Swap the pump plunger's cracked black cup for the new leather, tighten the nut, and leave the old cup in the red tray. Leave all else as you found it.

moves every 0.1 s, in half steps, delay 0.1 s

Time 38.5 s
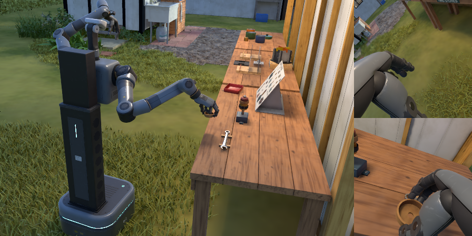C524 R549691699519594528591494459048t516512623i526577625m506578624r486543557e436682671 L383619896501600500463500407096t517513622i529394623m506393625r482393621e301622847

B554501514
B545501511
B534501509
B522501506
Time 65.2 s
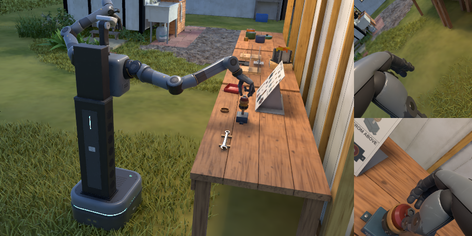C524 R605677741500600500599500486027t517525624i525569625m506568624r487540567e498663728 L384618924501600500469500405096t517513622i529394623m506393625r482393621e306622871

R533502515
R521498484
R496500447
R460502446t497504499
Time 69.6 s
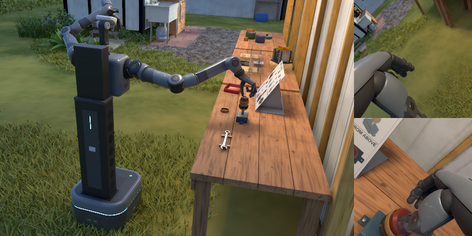C524 R606678738500600500599500486028t521523624i525568625m506569625r487540567e498663729 L383618924501600500470500405096t517513622i529394623m506393625r482393621e305622870

R486498555
R509500580 L496504507
R519500586502496501500 L494502503498498499500
R547500567502492501500i500496500 L490504508
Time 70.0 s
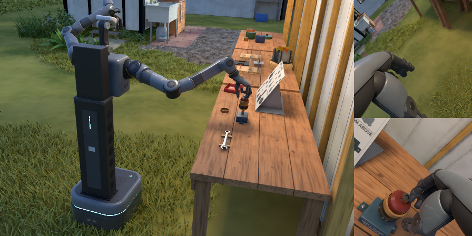C524 R600678736500600499598500481029t517525624i526572625m506569625r487540567e495667724 L386618923501600500467501406096t517513622i529394623m506393625r482393621e307622872

R569500545502488501500 L489510519498498499500
R541500485 L491510520
R499496427e489496484 L501498498500500500500
R456500414501502498500e463526448 L512488484502502501500
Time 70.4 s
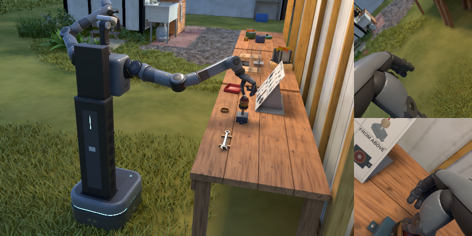C524 R610678747499600499599501487027t517525624i525568625m506568624r487540567e502661734 L381620926501600499470499404096t517513622i529394623m506393625r482393621e304623870

R436500444i500501500e453542442 L517492487
R472500497500502500500e480520479 L513500498500502500500
R519498546500500500500e520488521 L503504506
R528498551e523484528 L495504509500500500500
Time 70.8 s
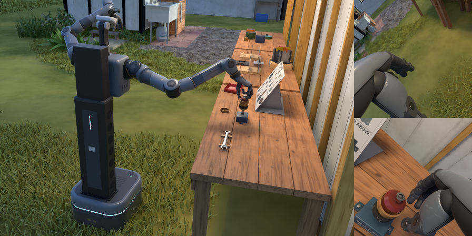C524 R601678733500600500599500485027t517525624i525569625m506568624r487540567e495666724 L385618923501600500468500405096t517513622i529394623m506393625r482393621e307622872

R511498525e511494513 L491502504500498500500
R501498505500498500500e505494503
R498500496
hold
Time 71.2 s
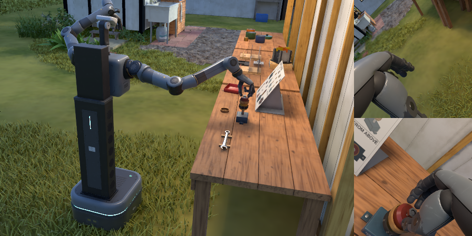C524 R605678741500600500599500486027t517525624i526569625m506568624r487540567e498663728 L384619924501600500469500405096t517513622i529394623m506393625r482393621e306622871

R501500503t500503500i500496500m500497500
Rt500506500i499494500m500495500
Ri499493500
Rt500505500i499493500m500495500
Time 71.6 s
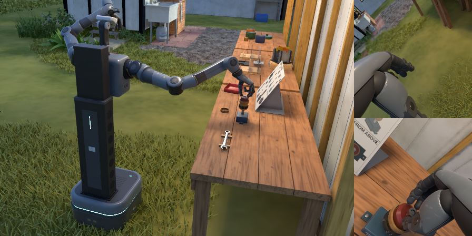C524 R605678741500600500599500486022t517527624i525566625m506566625r487540567e498663728 L384619924501600500469500405096t517513622i529394623m506393625r482393621e306622871

Rt500505500i499493500m500495500
Rt500505500i499493499m500495500
Rt500500499i499493499m500498500
Rt500503499i500497499
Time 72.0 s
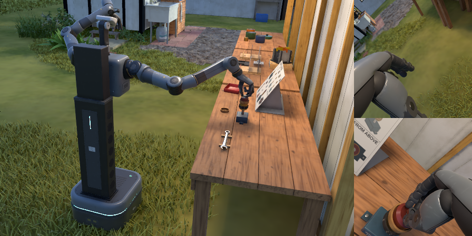C524 R605678741500600500599500486011t517532624i524558625m506561625r487540567e498663728 L384618924501600500469500405096t517513622i529394623m506393625r482393621e306622871

Rt501507498m500497498r500500499
Rt501512497i500496498m500495497r500500497 L500500500
Rt501510498i500497499m500496499
Rm500496499r500500497
Rr500500497
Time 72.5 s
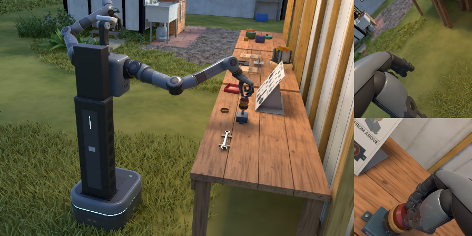C524 R605678741500600500599500486009t517533624i524556625m506561624r487540564e498663728 L384618924501600500469500405096t517513622i529394623m506393625r482393621e306622871

Rr500500497
hold
Rr500500497
R500496500
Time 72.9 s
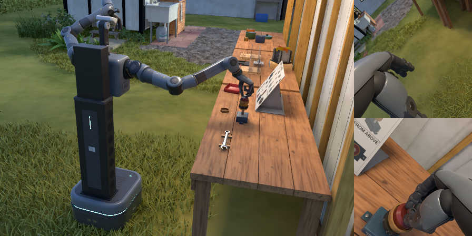C524 R605678741500600500599500486009t517533624i524556625m506561625r487540561e498663728 L384618924501600500469500405096t517513622i529394623m506393625r482393621e306622871

R500492500
R500490500m500495498r500501498
R498498499t501510497i500496499
Rt501511497
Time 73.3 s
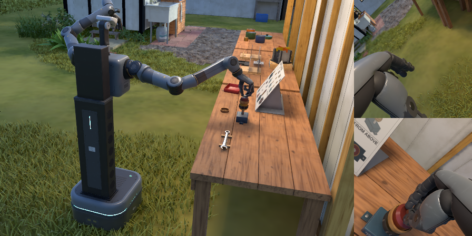C524 R605677741500600500599500486009t517533624i524556625m506561625r487541558e498663728 L384618924501600500469500405096t517513622i529394623m506393625r482393621e306622871

Rr500501499
R501502498i500496498m500494497
Rr500501499
hold
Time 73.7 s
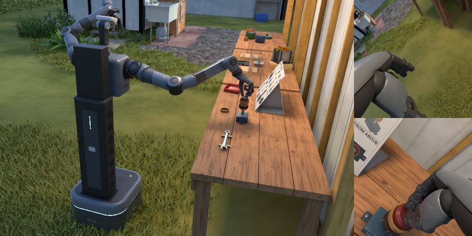C524 R605677741500600500599500486008t517533624i524556625m506560625r487542557e498663728 L384619924501600500469500405096t517513622i529394623m506393625r482393621e306622871

Rt500509497m500495498r500501499
R501500498500494500500t500508498i500497500m500496499r500501500
R500498500500482500500
R498498499500472500500i500497499m500496498
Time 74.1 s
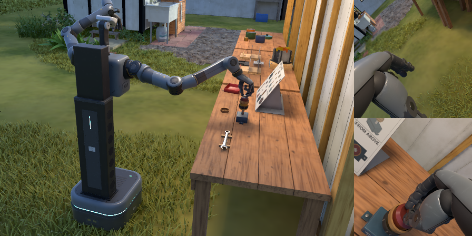C524 R605677741500600500599500490009t517533624i524556625m506560625r486543556e498663728 L384619924501600500469500405096t517513622i529394623m506393625r482393621e306622871

R499500497500468500500
R501500498500464500500
R500498500500464500500
R500498500500464500500t500511497i500497499m500495498
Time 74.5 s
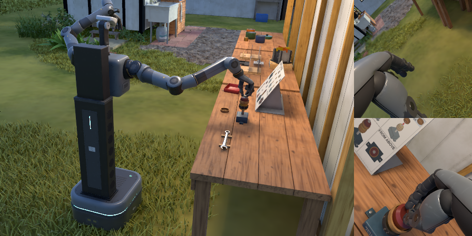C524 R605677741500600500599500515009t517533624i524556624m506560624r486543557e498663728 L384619924501600500469500405096t517513622i529394623m506393625r482393621e306622871

R500500500500464500500t500512496i500496499
R501500498500466500500
R501500498499470502500
R501500498499480502500
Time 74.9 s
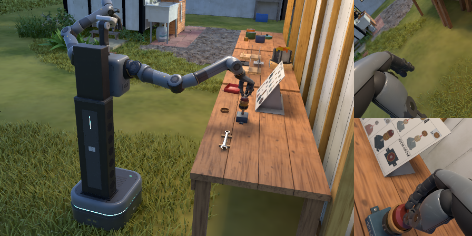C524 R604677741500600500591500541008t517533624i524556625m506560624r486543557e500661730 L384619924501600500469500405096t517513622i529394623m506393625r482393621e306622871

R503500499500492500500
hold
hold
R503500499500500500500
R500500500
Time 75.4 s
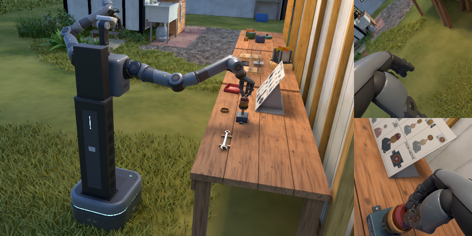C524 R604677741500600500588500547008t517533624i524556625m506560624r486543557e501659732 L384618924501600500469500405096t517513622i529394623m506393625r482393621e306622871

hold
R500498500
R500494500t499510497i500497499
R500492500t499511497i500496499
